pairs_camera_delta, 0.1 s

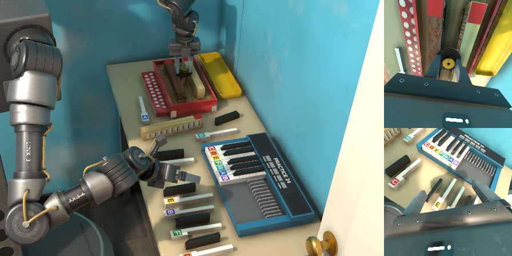R -34 139 1599, 60 22 77, 78 7 -63, 110. L -31 -217 2063, -4 78 62, 98 -9 16, 36. Base. Camera 1223, 4 -78 -62

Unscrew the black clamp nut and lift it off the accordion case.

R: position x=+0 y=+0 z=+0 | L: position x=+0 y=-1 z=-1 rotation rx=-1.0 ry=+21.4 rz=+17.2 | base forward=+0 left=+0 turn_left=+0.0
